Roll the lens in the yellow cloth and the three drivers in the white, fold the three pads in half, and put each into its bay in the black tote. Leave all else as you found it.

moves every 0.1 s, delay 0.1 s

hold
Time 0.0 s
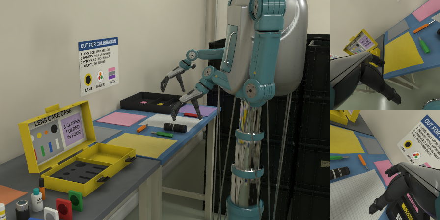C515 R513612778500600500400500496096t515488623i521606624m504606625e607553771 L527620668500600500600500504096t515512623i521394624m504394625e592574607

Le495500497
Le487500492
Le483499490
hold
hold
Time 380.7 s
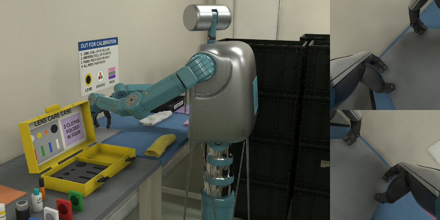C515 R418655745499600500405499532049t515515625i521578625m504579626e512602757 L400655704499600500589501455049t515485625i521421626m504421625e474600642

R500504500e499497503 L500504500
Re498496505 L501503500
R500502500m500499500
Lm500501500
R500502500 L500502500
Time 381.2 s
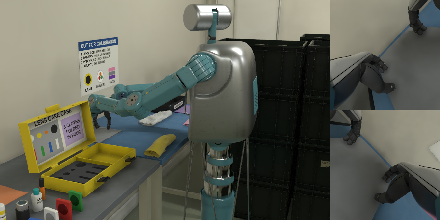C515 R418656745499600501405499532049t515515625i521578625m504579625e511601758 L400656704499600500589501454049t515485624i521422626m504421625e474600642

hold
Rt500501500
Rt500503500i500498500m500497500 Lt500498500i500502500m500503500
Rt500505500i500497500m500498500 Lt500495500i500503500m500502500
Rt501510499i500494499m500496499 Lt501491499i500506499m500503499
Rt501513498i500492499m500495499 Lt501488498i500508499m500504499
Rt501513498i500492499m500495499 Lt501487498i500508499m500505499
Rt501510498i500493499m500495499 Lt501490498i500507499
Rt500506499m500495499 Lt500492499i500506499m500505500
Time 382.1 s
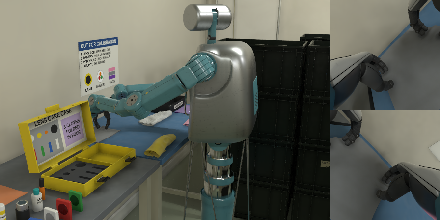C515 R417656744499600500405499532031t516527623i521571625m504574625e511601758 L400656704499600500589501454031t516474623i521429625m504426624e474600642

Rt500502500m500496500 Lt500496500
Rt500502500i500497500m500497500 Lt500496500i500504500m500504500
Rt500502500i500497500m500497500 Lm500504500
Rt500504500i500496500m500497500 Li500503500m500504500
Rt500507499i499494499m500496500 Lt500498500i500503500m500504500
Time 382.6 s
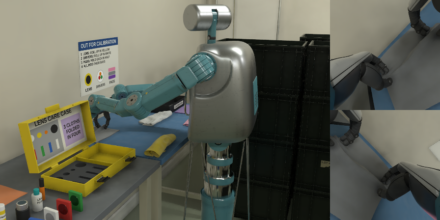C515 R418656745499600500405499532023t516530623i521567624m504569624e511601758 L400656704499600500589501454021t516468623i521435625m504430625e474600642

Rt500509498i499493499m500496500 Lt500497499i500504499m500504499
Rt500509497i500493498m500495499 Lt500495499i500504499m500504499
Rt500507498i500494499m500495499 Lt500494499i500505499m500504499
Ri500496499 Lt500491498i499506499m500505499
Rt500505499i500495499m500496499 Lt501490497i499507498m500505499
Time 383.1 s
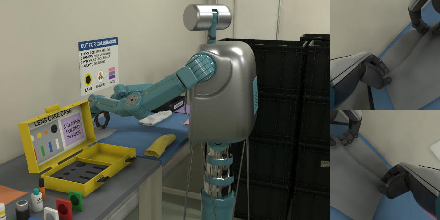C515 R418656745499600500405499532007t516540621i521559623m504564624e511601758 L400656704499600500589501454011t516463622i521439624m504435624e474600642

Rt501507498i500494498m500495499 Lt501489496i499509497m501506499
Rt501510497i500492498m500495499 Lt501489496i500509497m501506499
Rt501512496i499490497m500495499 Lt501489496i500509497
Rt501515494i499488496m500494498 Lt502486494i500512496m500505498
Rt501516493i499487495m500494498 Lt502485494i499513496m500505499
Rt502517493i499486495m500494498 Lt502483493i499514495m500505498
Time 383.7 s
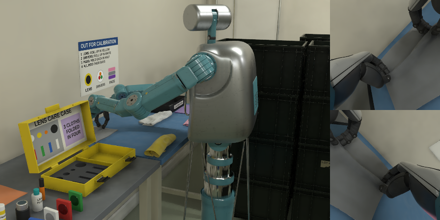C515 R418656745499600500405499532003t516541621i521558624m504559623e511601758 L400656704499600500589501454002t516459621i521442624m505442623e474600642

Rt502518492m501494498 Lt502482492i499515494m500505498
Rt502519492i500485494m501494498 Lt502481492m500506498
Ri500484494m501493498 Li499516494
Rt502520491 Lt502480491
Li500517494m500506498
Rt502521491i499483493m500493497 Lt503479491
Li500517493m500506497
Lt501478490i498517493m500506498
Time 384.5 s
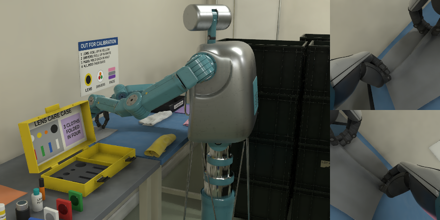C515 R418656745499600501405499532002t517541622i521558624m505557624e511601758 L400656704499600500589501454000t517459622i522443625m504445623e474600642

Rm500493497 Lt501477490m500506498
Rt502521490i499482493
Rm500492497 Li497518492m501506497
R500500500 L501501500t501476489
R500498500t502522490 L500499500i498519492
R500496501 L500497499
R500495501 L500495499
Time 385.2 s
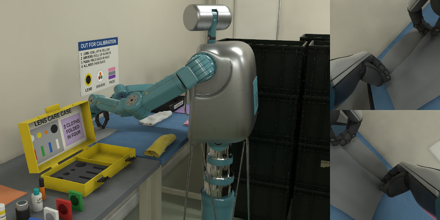C515 R418656744499600500405499532001t516541622i520558625m504556624e511601758 L400656704499600500589501454000t515459623i518443625m504446623e474600642

R500494501i500481492m500492496 L499494499
R500494500 L499494500
R500494500t501523489 L500494500
R500495500i494483493 L500495500
R500496500i493485493 L499495500
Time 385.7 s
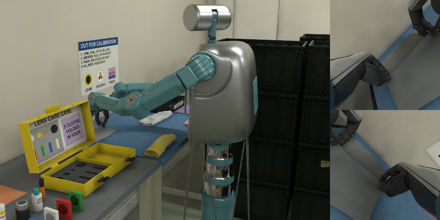C515 R418653745499600500405499532000t518541623i527555625m504555624e511601759 L400653704499600500589501454000t515459623i517444625m504446623e473600641

R500497500i494484493m501493497
R500498501i498482492 L500498499
L500499499
Rt503523490
hold
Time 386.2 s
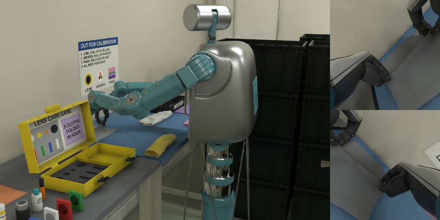C515 R418651744499600500405499532000t516541623i523556625m504555624e511601759 L400651704499600500589501454000t515459623i517444625m505446623e473600641

Rt502524489m500492496
R500498500 L500498500
R500494500 L500494500
R500491500 L500491499
R500490501 L500489499
R500488501 L499488500
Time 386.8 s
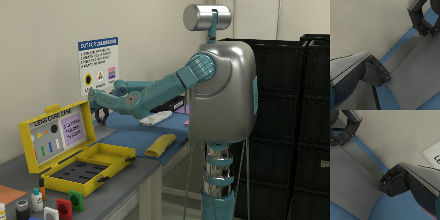C515 R418649744499600500405499532000t516541623i524556625m504555625e511601759 L400649704499600500589501454000t515459623i517444625m505446623e473599640

R501487500 L499487500
R501486500 L500486500
R500485501 L500485499
R500485501e498494506 L500485500
R500485501500500501500 L500486500501499501500
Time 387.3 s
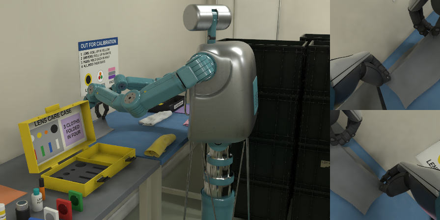C515 R418642744499600500405499532000t516541623i524556625m504555625e510599761 L400642704499600500589501454000t515459623i517444625m505446623e471597639

R500485500 L500485500e496495494
R501485500500500501500 L500484499500500501500m500506497
R501483500501500501500 L501483499
R502483501501500501500 L502483500501500501500
R503483501501500502500 L502483500501500502500i503519492
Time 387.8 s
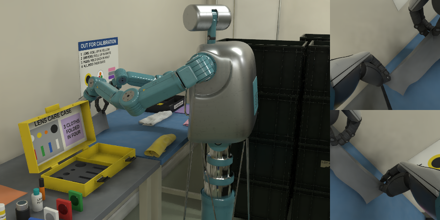C515 R418633744497600501405497532000t516541623i524556625m504555625e510597764 L401634704498600501589503454000t515459623i517444625m504446623e470595637

R503484500 L503484499501500502500
R503486499500500502500 L504486500501500502500
R504488499500500502500 L504488500m500505498
R507491500501500502500 L506490500501500502500t501476488
R509492501501499502500 L509491501501499502500t502481490
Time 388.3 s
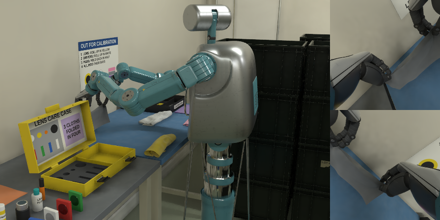C515 R419625745493600502406493532000t516541623i524556625m504555625e510597766 L402625704494600503589506455000t516453621i524448624m504450622e469594634

R511492501501498502500 L514493501501499502500t503483491
R514492503501498502500 L518493502501498502500t500508504i497498502m500496504
R518493503501498502500 L522494502501497502500t500506504i497501501m500499503
R519494503501498503500 L523494502501497502500t501504502i497501500m500497502
R519495503500497503500e514506517 L524495502501498502500t502488496i498510496m501504499
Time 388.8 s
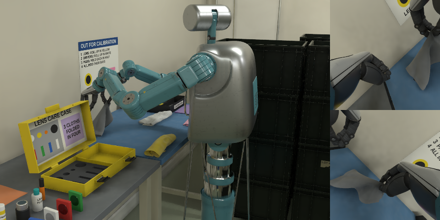C515 R426621746489599504405488530000t516541623i524556625m504555625e515600771 L410621705489599505590512458000t515456623i522447626m504448625e471597630

R513496503e509503513 L517496502501498502500t503484493i499512495m501505497
R506499502500499500500 Lt502492498i499507498m500503499
Lt501500500i500503499m499500500
Li499502499
Li500502499
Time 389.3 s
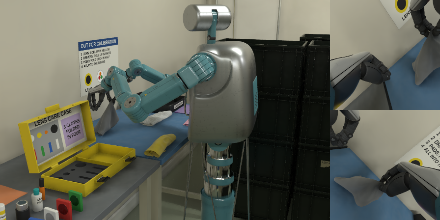C515 R432620747486599504405486527000t516541623i524556625m504555625e519603776 L417620705487599506591515461000t514456624i521448626m504449625e472600629

Lm501501500
R500500500
hold
hold
hold
R499497500 L501500499t501499499
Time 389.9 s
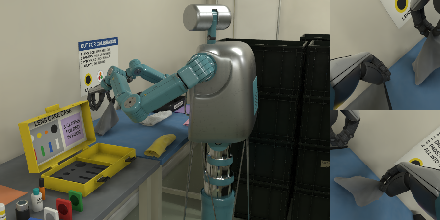C515 R432620747486599504405486527000t516541623i524556625m504555625e519602776 L417619705487599506591514461000t514457624i522448625m505448625e472600629

R498494501500501499500 Lt501500500i500501500m500500499
R497490501 L501501498499499499500t500505500i500496500m500496500
R496488501500501499500 L501501497499499498500t500506500
R495487501499501498500 L501501497t500511500i501489501m500491500
R495486501499501498500 L501501497499499498500t501505500i500496500m500497500
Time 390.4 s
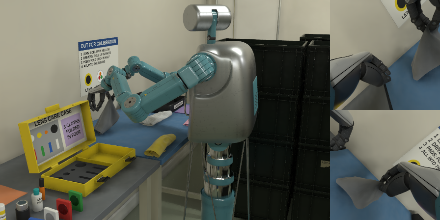C515 R430615747488599504405487528000t516541623i524556625m504555625e517600776 L417620704488599505591513461002t514461623i522444625m505445625e472600629

R495484501500501498500 L502501497499499498500t501507501i500494500m500493500
R494484502500501498500 L502500497499499498500t500503501i499498500m500496501
R494484502499501498500 L502501496t500508501i499493500m500491501
R495484501499501498500 L501501496500500498500t500502500i499498500m500498500
R495485501 L502501497499500498500t500506500i500494500m500494500
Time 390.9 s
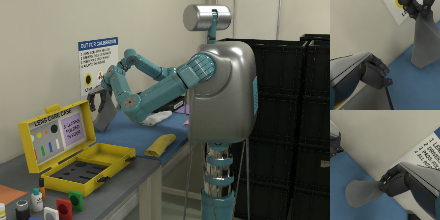C515 R428607748492600502405492530000t516541623i524556625m504555625e512594774 L418620702491600503592509462021t515471625i521435626m504435626e472600628

R495486501500501499500 L502500497499499498500t500501500i500499500m500499500
R496488501500501498500e493486499 L501500498t500506500i500494500m500494500
R496488501500501499500e494485501 L501500498500499499500t500501500i500499500m500499500
R497491501500501499500e496490501 L501501498t501507500i500494500m500494500
R498494501499501499500 L501500499499500499500i500495500
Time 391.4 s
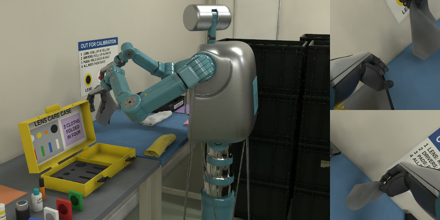C515 R425600749494600502405494532000t516541623i524556625m504555625e508587773 L419620701494600503593506463030t515475624i521431626m504431626e472599628

hold
Lt500502500
hold
hold
R500500500
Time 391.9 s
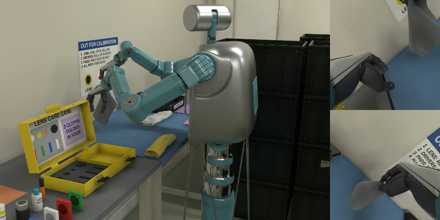C515 R425599749495600502406495533000t516541623i524556625m504555625e507585772 L420620701495600502593505463040t515481624i521426626m504426626e472599628

hold
hold
hold
hold
hold
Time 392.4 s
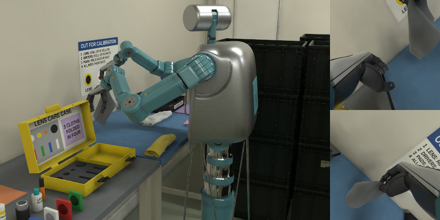C515 R425599749495600502406495533000t516541623i524556625m504555625e507585772 L419620701495600502593505463040t515481624i521426626m504426626e472599628

hold
hold
hold
hold
hold
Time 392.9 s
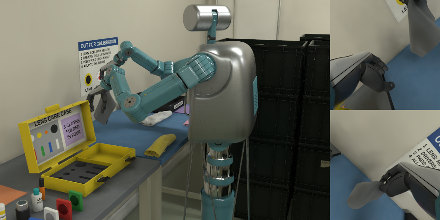C515 R425599749495600502406495533000t516541623i524556625m504555625e507585772 L419620701495600502593505463040t515481624i521426626m504426626e472599628

hold
hold
hold
hold
hold
